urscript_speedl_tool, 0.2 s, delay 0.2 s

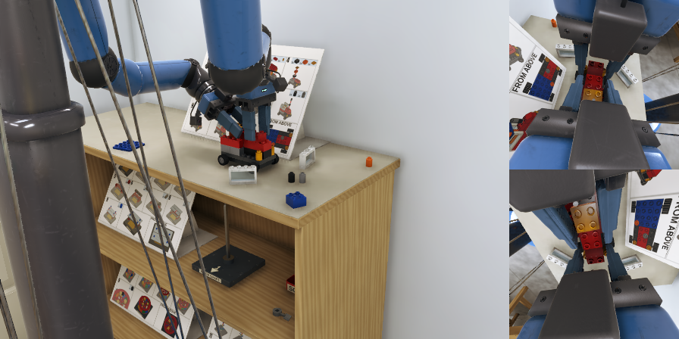R -4 367 1194, 0 100 0, 64 0 77, 44. L -37 365 1222, 65 54 -54, -64 0 -77, 40. Base. Camera 458, -1 36 93, 100 3 0

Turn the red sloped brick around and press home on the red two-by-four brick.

speedl(in_tool([0.000, 0.000, 0.000, 0.00, 0.00, 0.00]), a=5) # right
rq_move(135) # right
speedl(in_tool([-0.002, 0.002, 0.002, 0.00, 0.00, 0.00]), a=5) # left
rq_move(146) # left
set_base([0.000, 0.000, 0.00])
